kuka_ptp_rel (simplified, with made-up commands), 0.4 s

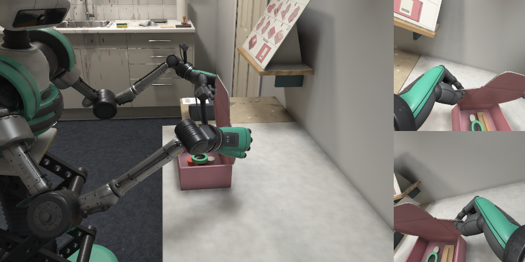R joints 38 31 -9 97 64 -60 44, 629 -166 997, 15 85 -51, 98 -18 0, 0, tips 15 40 124, 17 51 126, 7 45 63, -10 42 56, -22 41 51. L joints 38 21 -1 97 57 -68 41, 626 157 999, 14 -85 -51, -99 -17 1, 0, tips 15 -39 124, 17 -50 125, 6 -44 63, -10 -41 57, -21 -40 52. Torso joints 226. Base. Camera 431 -976 1415, 10 89 -43, 99 -11 1

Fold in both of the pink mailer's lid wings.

R: PTP_REL {A1 -8.04, A2 -2.41, A3 -0.29, A4 14.81, A5 -24.87, A6 -0.07, A7 23.62}
R: SET_thumb({thumb_x 0.6, thumb_y -1.2, thumb_z 1.2})
R: SET_ring({ring_x 0.2, ring_y 0.7, ring_z -0.9})
R: SET_little({little_x -0.8, little_y 1.8, little_z -0.5})
L: PTP_REL {A1 -8.11, A2 -3.27, A3 -1.94, A4 14.90, A5 -22.25, A6 1.05, A7 19.72}
L: GRIP(0.1)
L: SET_ring({ring_x -0.5, ring_y -1.3, ring_z -1.1})
